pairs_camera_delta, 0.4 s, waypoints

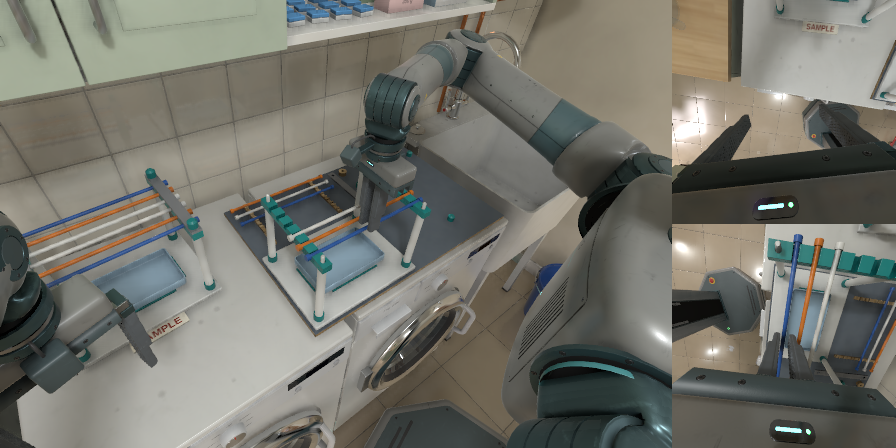R 68 -6 744, -7 71 70, -60 -59 54, 16. L -286 210 433, -7 71 70, 57 -55 61, 128. Base. Camera 736, 7 -71 -70

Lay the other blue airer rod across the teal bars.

R: position x=-38 y=-58 z=+27 rotation rx=+0.0 ry=-0.4 rz=-0.3 grip=+3 | L: position x=+0 y=-1 z=+0 rotation rx=+0.0 ry=-0.1 rz=+0.1 | base forward=+0 left=+0 turn_left=+0.0
